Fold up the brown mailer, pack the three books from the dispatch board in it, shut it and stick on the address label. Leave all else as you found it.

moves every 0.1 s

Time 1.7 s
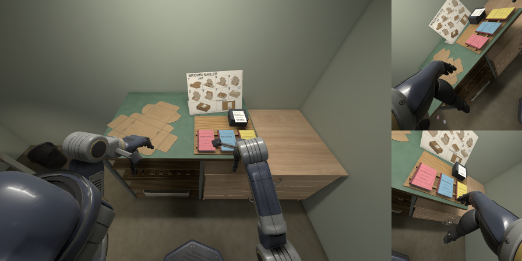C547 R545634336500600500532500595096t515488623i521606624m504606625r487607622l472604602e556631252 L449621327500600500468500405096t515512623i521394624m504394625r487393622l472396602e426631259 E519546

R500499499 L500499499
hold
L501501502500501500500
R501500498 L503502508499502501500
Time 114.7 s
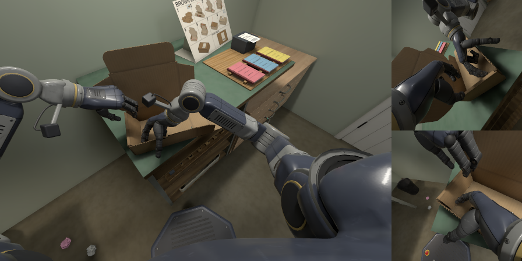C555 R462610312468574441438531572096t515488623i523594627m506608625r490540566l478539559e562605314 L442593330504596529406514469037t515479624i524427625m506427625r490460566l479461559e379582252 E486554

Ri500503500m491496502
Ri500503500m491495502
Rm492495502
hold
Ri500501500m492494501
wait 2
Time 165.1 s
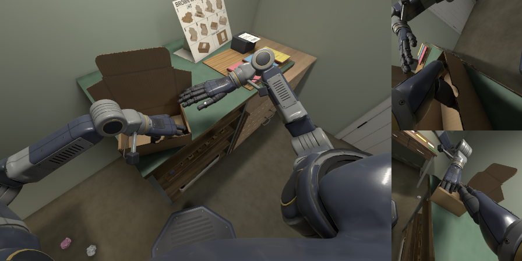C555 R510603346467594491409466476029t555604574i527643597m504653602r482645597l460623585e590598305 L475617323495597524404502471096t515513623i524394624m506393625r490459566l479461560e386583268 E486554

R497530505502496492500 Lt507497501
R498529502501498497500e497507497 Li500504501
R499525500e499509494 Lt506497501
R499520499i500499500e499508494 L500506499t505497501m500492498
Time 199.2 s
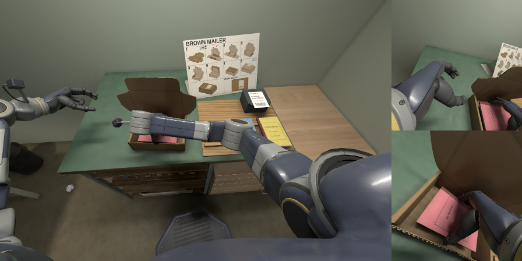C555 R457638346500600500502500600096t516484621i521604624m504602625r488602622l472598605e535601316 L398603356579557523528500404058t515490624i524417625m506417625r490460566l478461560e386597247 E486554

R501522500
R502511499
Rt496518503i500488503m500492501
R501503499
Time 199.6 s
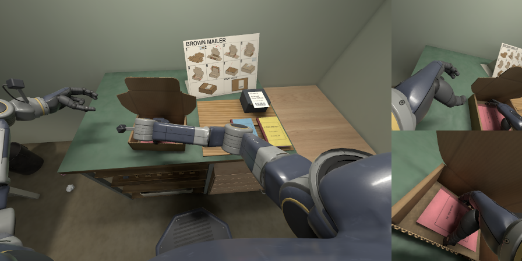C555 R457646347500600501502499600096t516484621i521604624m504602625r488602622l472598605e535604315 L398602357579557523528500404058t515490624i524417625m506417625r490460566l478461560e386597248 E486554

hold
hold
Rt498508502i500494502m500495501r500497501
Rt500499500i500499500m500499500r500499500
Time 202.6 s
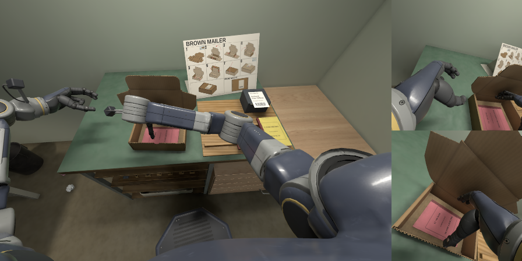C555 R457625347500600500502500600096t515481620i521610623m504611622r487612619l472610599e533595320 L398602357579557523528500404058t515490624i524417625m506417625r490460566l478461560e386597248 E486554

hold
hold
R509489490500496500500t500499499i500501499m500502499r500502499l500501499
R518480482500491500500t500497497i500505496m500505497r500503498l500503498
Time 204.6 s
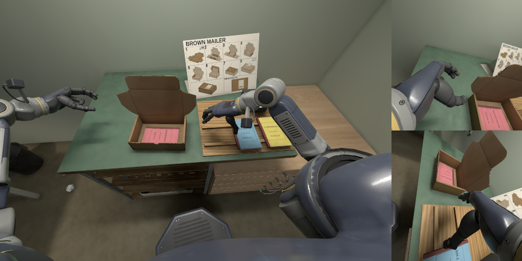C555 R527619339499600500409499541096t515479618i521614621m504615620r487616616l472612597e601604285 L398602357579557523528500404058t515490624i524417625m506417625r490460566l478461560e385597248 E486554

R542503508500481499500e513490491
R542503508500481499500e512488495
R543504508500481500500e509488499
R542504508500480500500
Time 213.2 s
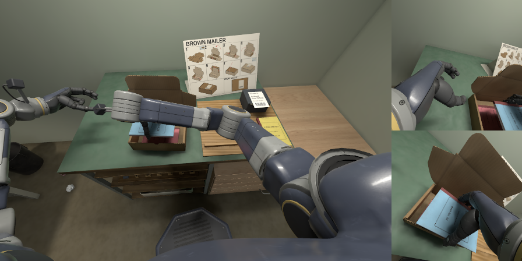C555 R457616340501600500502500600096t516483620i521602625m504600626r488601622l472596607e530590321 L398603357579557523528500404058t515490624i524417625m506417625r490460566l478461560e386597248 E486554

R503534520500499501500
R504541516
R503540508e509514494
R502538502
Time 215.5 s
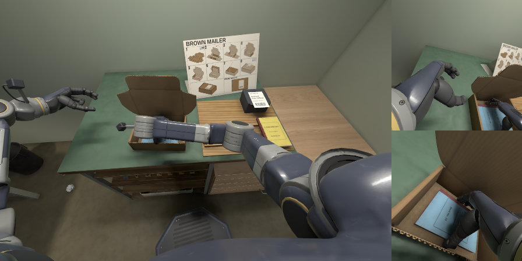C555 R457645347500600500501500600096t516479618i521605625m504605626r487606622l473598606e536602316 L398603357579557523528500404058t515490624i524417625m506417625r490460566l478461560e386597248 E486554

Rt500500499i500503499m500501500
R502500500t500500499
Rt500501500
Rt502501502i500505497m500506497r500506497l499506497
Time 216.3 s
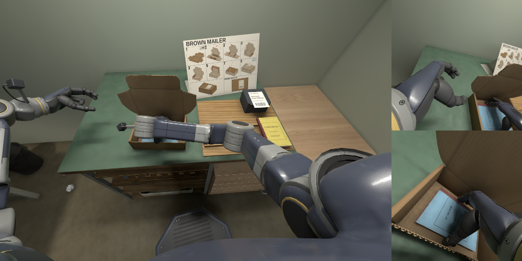C555 R458645347500600500501500600096t516482620i521607623m504610623r487612619l472607600e536602316 L398603357579557523528500404058t515490624i524417625m506417625r490460566l478461560e386597248 E486554

R501470500m500503498l499504497
R501456500m500503499l500502498e495481511
R501453499e494477513
R501464499l499503498
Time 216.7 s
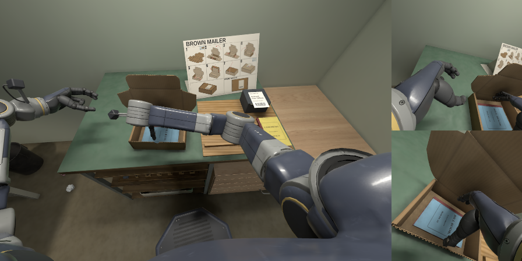C555 R458629347500600501501499600096t515482620i521607623m504612622r487612619l473607600e535595320 L398603357579557523528500404058t515490624i524417625m506417625r490460566l478461560e386597248 E486554

R501483499
R501495499m500499500l499503498
Rm500499501l501500500
Rl500499501
R505494495500497500500t500496498i500506496m500503498r500504497l500502498
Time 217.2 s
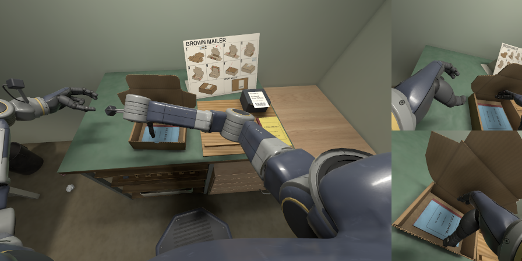C555 R458625347500600500501500600096t515482620i521607623m504612622r487612619l472610598e534593321 L398602357579557523528500404058t515490624i524417625m506417625r490460566l478461560e386597248 E486554

R513484486500493500500i500506496
R523481482500489500500t500497498i500506496
R532488484500485500500i501506496l500503497
R537494487500482500500i501505496
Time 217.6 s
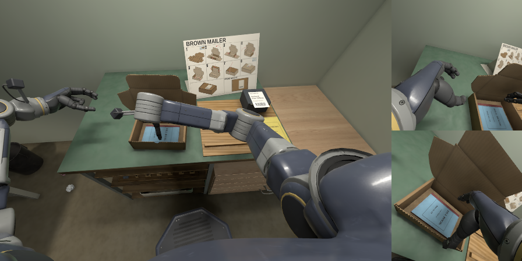C555 R467619341500600501485499599096t515479618i521610622m504615620r487615616l472610598e544595321 L398602357579557523528500404058t515490624i524417625m506417625r490460566l478461560e386597248 E486554

R538496487499481500500e549508494
R538496487499481500500e549506491
R538496488500481500500e549507486
R540497490500481499500
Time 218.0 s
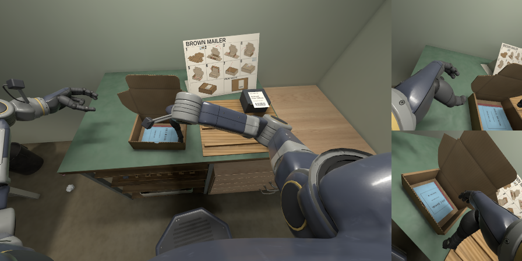C555 R481617337500600500460499592096t515479618i521614619m504615620r487615616l473610598e566599317 L398603357579557523528500404058t515490624i524417625m506417625r490460566l478461560e386597248 E486554

R543497493500482499500
R547499497499482500500
R551501502499483500500e552506460
R554502506500484500500e548503456
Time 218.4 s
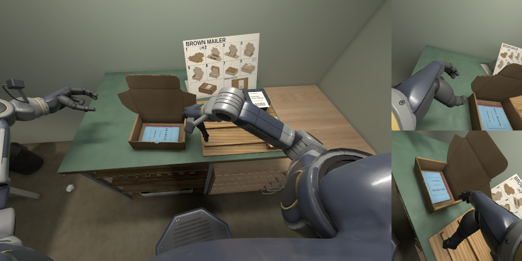C555 R503617335500600500434500575096t515479618i521614619m504615620r487615616l473610598e588602302 L398602357579557523528500404058t515490624i524417625m506417625r490460566l478461560e385597248 E486554

R555503508500484500500
R556503508500483499500
R556503508500483499500
R556503508500484500500
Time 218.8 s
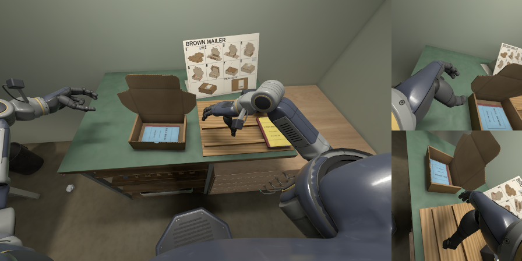C555 R523618338500600501419500559096t515479618i521614619m504615620r487615616l473610598e603603283 L398602357579557523528500404058t515490624i524417625m506417625r490460566l478461560e385597248 E486554

R555503508499484500500
R555503508500483499500l499503498e513490485
R555503508500483499500e512487490
R555503508500483499500e510487496
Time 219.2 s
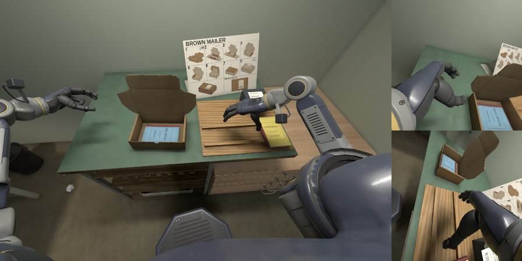C555 R548619342500600500407500537096t515479618i521614619m504615620r487615616l472611597e609600275 L398602357579557523528500404058t515490624i524417625m506417625r490460566l478461560e385597248 E486554

R555503507500483500500e509486501
R555503508500484500500
R555503508500484499500
R554503508500483499500
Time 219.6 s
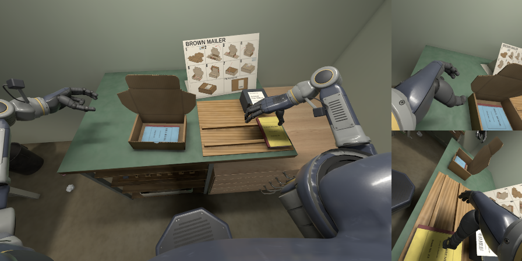C555 R575621346499600500401499510096t515479618i521614619m504615620r487615616l472613596e612594276 L398602357579557523528500404058t515490624i524417625m506417625r490460566l478461560e385597248 E486554

R554503508500483499500e506476517
R541502505500487499500
R519501502
R504500500
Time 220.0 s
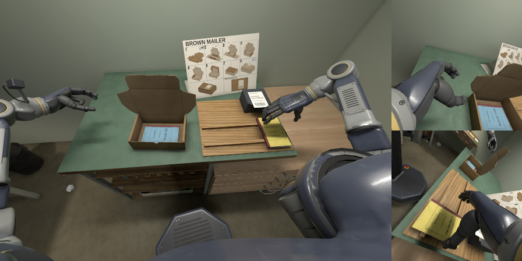C555 R591622349499600500400499492096t515479618i521614619m504615620r487615616l472613596e613587281 L398602357579557523528500404058t515490624i524417625m506417625r490460566l478461560e385597248 E486554

hold
hold
hold
hold
R499500499
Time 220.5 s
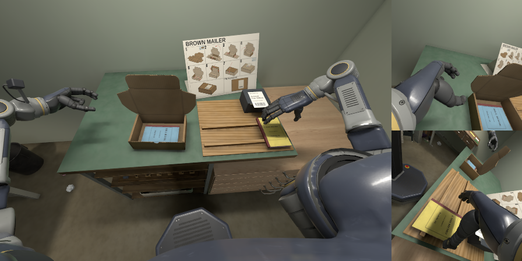C555 R592622349500600500400500492096t515479618i521614619m504615620r487615616l472613596e613587281 L398602357579557523528500404058t515490624i524417625m506417625r490460566l478461560e385597248 E486554

hold
hold
hold
R500519499
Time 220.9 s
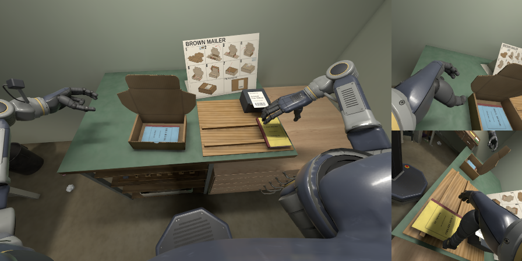C555 R591623349500600500400500492096t515479618i521614619m504615620r487616616l472613596e613587281 L398602357579557523528500404058t515490624i524417625m506417625r490460566l478461560e385597248 E486554

R501537498
R501540498
R501533499e495510498
R500525499
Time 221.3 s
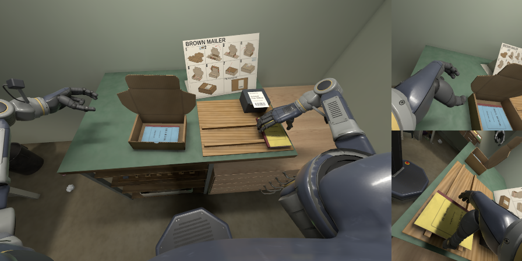C555 R592640349500600499400500492096t515479618i521614619m504615620r487616616l472613596e611593280 L398602357579557523528500404058t515490624i524417625m506417625r490460566l478461560e385597248 E486554

R500518499
R500510499
hold
hold
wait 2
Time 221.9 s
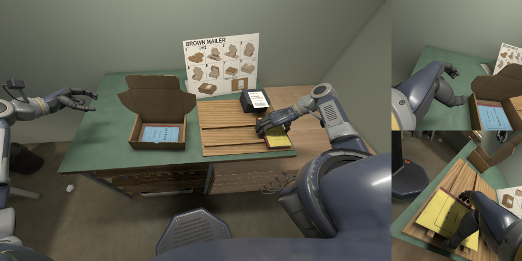C555 R592644349500600500400500492096t515479618i521614619m504615620r487616616l472613596e610595280 L398602357579557523528500404058t515490624i524417625m506417625r490460566l478461560e385597248 E486554

hold
R500498499
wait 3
Rt500504503i500497502m500495503r500496503l500495504
hold
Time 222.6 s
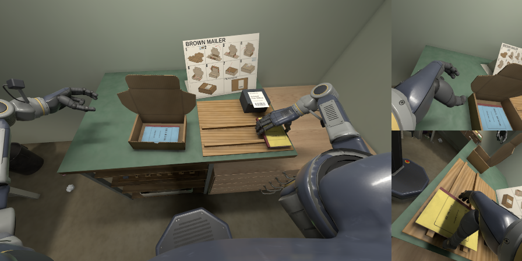C555 R592643349500600500400500492096t515479618i521614619m504614621r487615617l472612597e610595280 L398602357579557523528500404058t515490624i524417625m506417625r490460566l478461560e385597248 E486554

Ri500497502m500495503r500496503l500495503
Rt500506503i500496503m500495503r500495503l500492505
Rt500501500m500495502r500494502l500495503
Ri500494503m500495502r500494502
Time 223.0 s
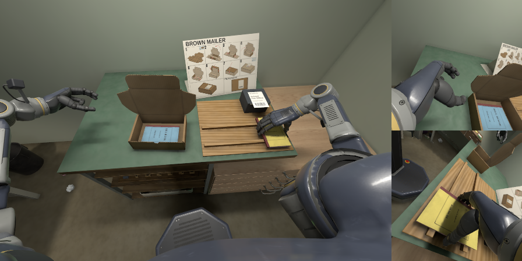C555 R592643349500600500400500492096t515484621i521610622m504607625r487608621l472603603e610595280 L398602357579557523528500404058t515490624i524417625m506417625r490460566l478461560e385597248 E486554

Ri500493503m500495501r500495501
Rt500506502i500496501m500499500r500496500l500499501
Rt500516505i499494502m500498500
Rt500525505i499490502m500497500
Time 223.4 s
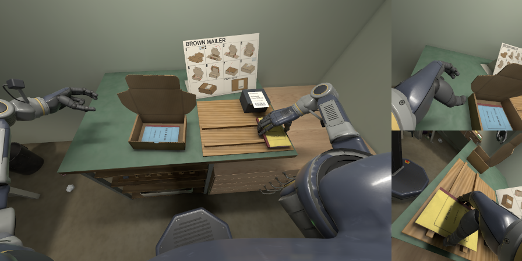C555 R592643349500600500400500492096t515483621i521606624m504604625r487603621l472602603e610595280 L398602357579557523528500404058t515490624i524417625m506417625r490460566l478461560e385597248 E486554

Rt500526505i499489503m500496501r500496501
Ri500489503r500495501
Rt501523504i500487504m500495501r500494502
Rm500495500
hold
R499499499
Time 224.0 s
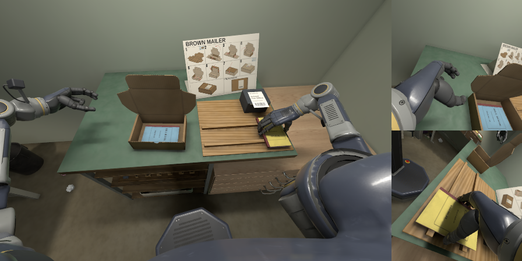C555 R592643349500600500400500492096t515485622i521607624m504604625r487604622l472602604e610595280 L398603357579557523528500404058t515490624i524417625m506417625r490460566l478461560e385597248 E486554

R499494499t500523504i500488503r500496501
R499480498
R500461498t498521503
R495453498501502500500e508484502
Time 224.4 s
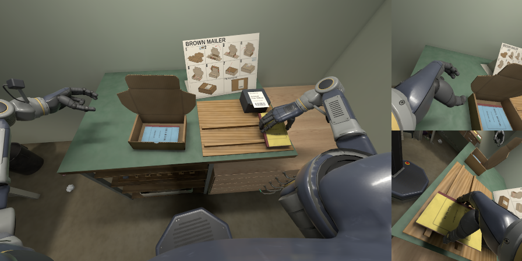C555 R592637349500600500400500492096t517487622i521605624m504605625r487605622l472602604e611592280 L398602357579557523528500404058t515490624i524417625m506417625r490460566l478461560e385597248 E486554

R486458497501504500500t497519503i500496501m500491501r501493502e507487499
R475470495500507500500t496518503i500495500m500483501r503492502l500498501e503497495
R462483493500511501500t498525504i500495500m500489501r503496501l500493503e499509491
R453492492500514501500t499526504m500491500r502497501l500494503e496515490
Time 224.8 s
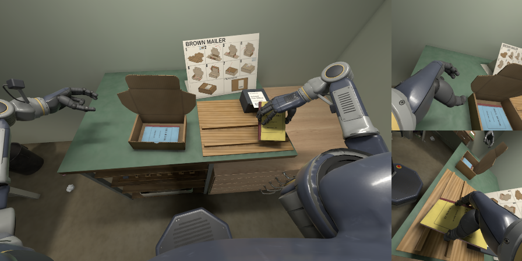C555 R581621347500600500400500503087t517492624i521586629m504603625r486609621l472600605e613591277 L398602357579557523528500404058t515490624i524417625m506417625r490460566l478461560e385597248 E486554

R450496490500515500500i500501499l500497501e494517491
R448497490500516500500i500503499m500492500r500496501l500499501e493516493
R448498490500516501500t500505499i500503498m500497500l500499501e492514497
R451497491500515501500t499479497i500519496m500497500l500491503e492512501
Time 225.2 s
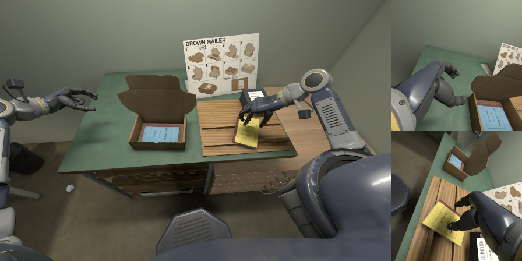C555 R562619344501600500403501524055t516518628i521583629m504593625r487604622l472596606e610597274 L398602357579557523528500404058t515490624i524417625m506417625r490460566l478461560e385597248 E486554

R469498494500509501500t499481497i500515496m500495500r500496500l500496502e495507502
Rt499486497i500507497m500495500l500494501
R500500499i500498499m500495500r500496499l500498500
Rt500502499i500495500m500495500r500496500l500498500
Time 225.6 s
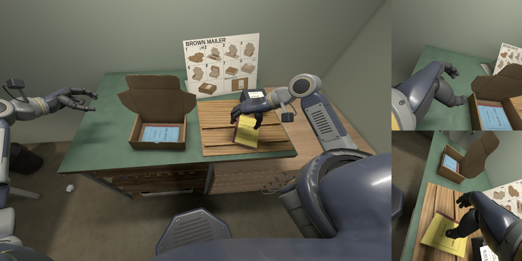C555 R551619342500600500406500534076t515501625i521596625m504588625r487600622l473587610e609599274 L398602357579557523528500404058t515490624i524417625m506417625r490460566l478461560e385597248 E486554

R500499499500500500500t500505500i500494500m500495500r500496500l499501499
R500499499t500506500i500494500m500495500r500495500l499503498
Rt500506500i500495500m500495500r500496500l499503498
Rt500505500i500494500m500495500r500495500l499506498
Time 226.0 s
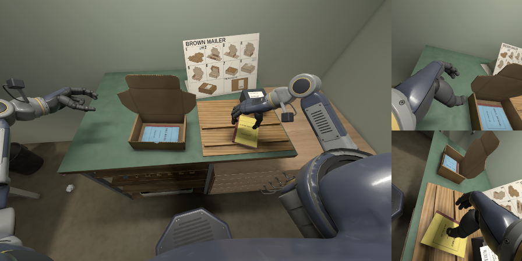C555 R551619342500600500406500534063t515506624i521588625m504581625r488594622l474583611e609599274 L398602357579557523528500404058t515490624i524417625m506417625r490460566l478461560e385597248 E486554

Rt500505500i500494500m500495500r500495500l499508498
Rt500505500i500495500m500495500r500495500
Rt500505500i500495500m500495500r500495500
Rt500505500i500495500m500495500r500495500
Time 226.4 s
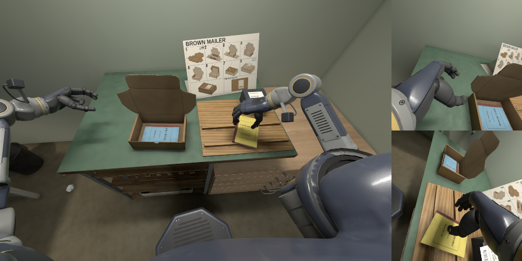C555 R551619342500600500406500534051t515512624i520582625m504574625r488588622l473590609e609599274 L398602357579557523528500404058t515490624i524417625m506417625r490460566l478461560e385597248 E486554

Rt500504500i501495500m500495500r500495500
Rt500504500i501495500m500495500r500495500
Rt500504500i500495500m500495500r500495500
Ri500495500m500495500r500495500
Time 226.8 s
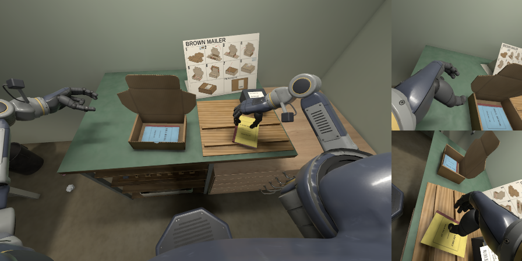C555 R551619342500600500406500534039t515517624i521575625m504568625r488581622l473590609e609599274 L398602357579557523528500404058t515490624i524417625m506417625r490460566l478461560e385597248 E486554

Rt500503500i500495500m500495500r500495500
Rt500503500i500496500m500495500r500495500
Rt500503500i500495500m500495500r500495500
Rt500503500i500496500m500495500r500495500
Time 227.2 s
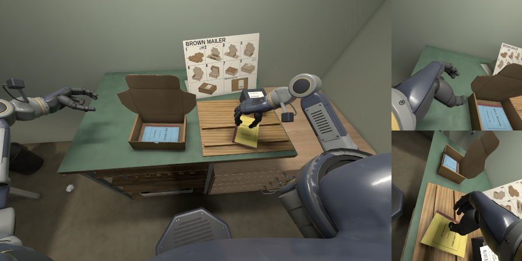C555 R551619342500600500406500534030t515521624i521569625m504562625r488575622l473590609e609599274 L398602357579557523528500404058t515490624i524417625m506417625r490460566l478461560e385597248 E486554

Rt500504500i500496500m500495500r500495500
Ri500495500m500495500r500495500
Rt500504500m500495500r500495500
Rt500504500i500495500m500494500r500495500
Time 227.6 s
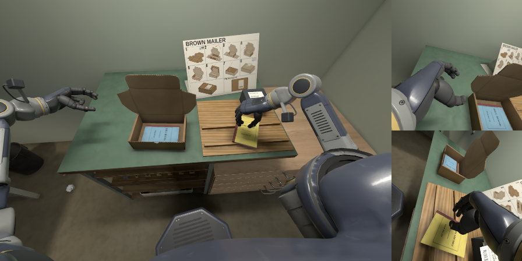C555 R551619342500600500406500534020t515525624i521564625m504556626r488569622l473590609e609599274 L398602357579557523528500404058t515490624i524417625m506417625r490460566l478461560e385597248 E486554

Rt500504500i500495500m500495500r500495500
Rt500504500i500495500r500495500
Rt500504500i500495500r500495500
Rt500504500i500495500r500495500
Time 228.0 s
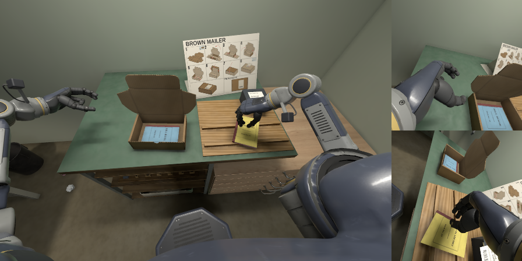C555 R551619342500600500406500534009t515530624i521558625m504551626r488562622l473590609e609599274 L398602357579557523528500404058t515490624i524417625m506417625r490460566l478461560e385597248 E486554

Rt500504500i500495500r500495500
Rt499504500i500495500r500495500
Rt499504500i500496500r500495500
R501501500t500497500i500510500m500514501r500507500l501479501
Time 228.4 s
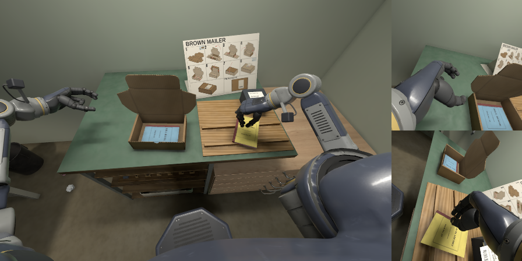C555 R551619342500600500406500534002t515535624i521552626m504551626r488556622l472590609e609599274 L398602357579557523528500404058t515490624i524417625m506417625r490460566l478461560e385597248 E486554

R504503502t500487500i500522501m500519501r500513500l501486501
R507505503500499500500t500479500i500526500m500526500r500524500l500498499
R507506504t500474500i500523500m500524499r500525500l500514499
R507507504t500473500i500526499m500525499r500527499l500518497
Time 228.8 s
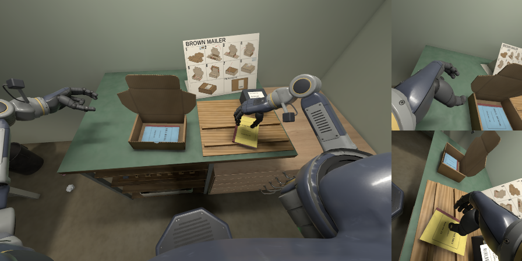C555 R553621344500600500406500533048t515515625i521578626m504578626r488579622l473583610e609599274 L398602357579557523528500404058t515490624i524417625m506417625r490460566l478461560e385597248 E486554

R507506504500499500500t500474498i500527498m500527499r500526499l500516495
R507506504t500474494i500527493m500524497r500524496l500518491
R507506504t501483494i500518493m500521494r500516496l499519489
R507506504500499500500t500489495m500512495r500511496
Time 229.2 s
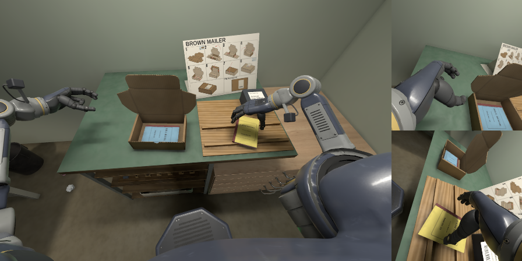C555 R556624346500600500405500532096t515483620i521611621m504609623r488610619l473606601e608600274 L398602357579557523528500404058t515490624i524417625m506417625r490460566l478461560e385597248 E486554

R507506504
R507506504
R507506504500499500500r500501499
R506505504
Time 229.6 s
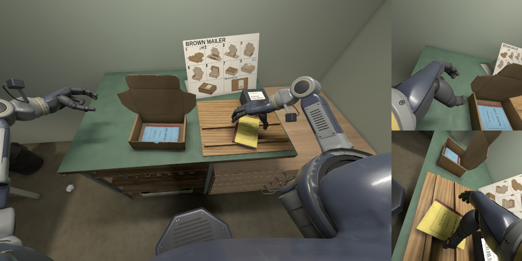C555 R559627348500600499405500531096t515479618i521615619m504615620r488616617l472612596e608600275 L398602357579557523528500404058t515490624i524417625m506417625r490460566l478461560e385597248 E486554

hold
hold
R500499499501500500500
hold
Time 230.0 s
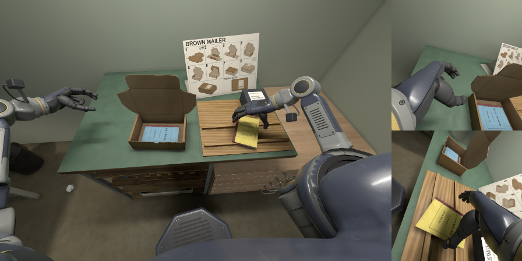C555 R560627349500600500405500531096t515479618i521615619m504615620r488616616l472612596e608600275 L398602357579557523528500404058t515490624i524417625m506417625r490460566l478461560e385597248 E486554

hold
R500521499e496507496
R500540499e492514492
R500538499
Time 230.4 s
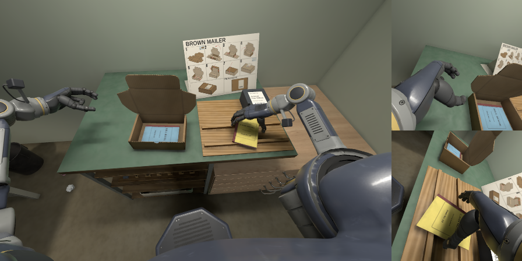C555 R560636349500600500405500531096t515479618i521615619m504615620r488616616l472612596e606604273 L398602357579557523528500404058t515490624i524417625m506417625r490460566l478461560e385597248 E486554

R500526499
R500513499
hold
hold
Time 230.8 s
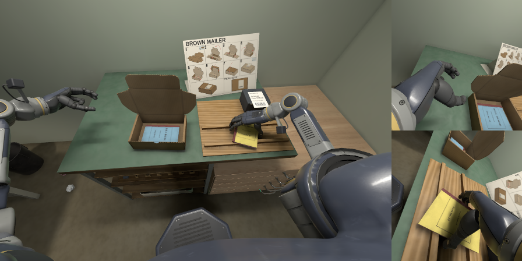C555 R560643349500600500405500531096t515479618i521615619m504615620r488616616l472612596e604607271 L398602357579557523528500404058t515490624i524417625m506417625r490460566l478461560e385597248 E486554

hold
Rt500505503i500495503m500495503r500495503l500496503
hold
R501500499t500506503i500494503m500495503r500495503
Rt500500499i500494503m500495503r500494503l500493505
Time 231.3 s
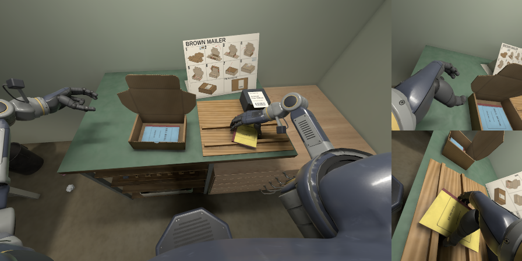C555 R560643349500600500405500531096t515482620i521610622m504610623r488614618l472609599e604607271 L398602357579557523528500404058t515490624i524417625m506417625r490460566l478461560e385597248 E486554

Rm500495502r500493503
Ri500496502m500495501r500493503
Rt500498499i500501499m500495500r500493503
Rm500494500r500493503
